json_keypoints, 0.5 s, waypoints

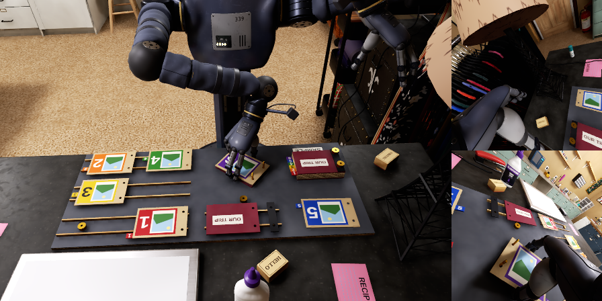R 476 17 786, 2 -5 -100, 79 -61 4, 86, tips 15 -3 124, 23 99 126, 6 98 126, -10 43 56, -22 42 51. L 477 330 1069, 0 0 -100, -67 -74 0, 96, tips 15 12 123, 21 -106 124, 4 -106 125, -13 -107 122, -28 -104 102. Base. Camera 1180 -25 1491, -74 -1 -68, 2 100 -4
{"right": {"points": [473.6, 22.7, 905.8, 433.6, 49.6, 783.7, 517.6, -15.2, 788.1], "thumb": [15.5, -2.7, 124.2], "index": [23.4, 99.3, 126.3], "middle": [6.0, 97.6, 125.7], "ring": [-10.3, 42.5, 56.0], "little": [-22.2, 42.2, 50.8]}, "left": {"points": [476.5, 330.3, 1189.3, 437.8, 287.1, 1069.3, 515.3, 373.4, 1069.3], "thumb": [15.1, 12.0, 123.1], "index": [21.1, -105.7, 124.2], "middle": [4.0, -106.2, 125.3], "ring": [-12.5, -106.9, 121.5], "little": [-28.1, -104.4, 102.2]}, "base": [0.0, 0.0, 0.000]}

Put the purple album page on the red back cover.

{"right": {"points": [474.4, 21.0, 905.7, 434.1, 22.3, 783.8, 524.6, 13.4, 787.8], "thumb": [14.3, 8.2, 125.2], "index": [23.4, 96.2, 127.1], "middle": [6.0, 89.4, 126.0], "ring": [-10.7, 42.0, 55.8], "little": [-21.8, 42.2, 50.6]}, "left": {"points": [476.8, 330.4, 1189.3, 438.0, 287.2, 1069.3, 515.5, 373.5, 1069.3]}, "base": [-0.1, 0.0, 0.000]}
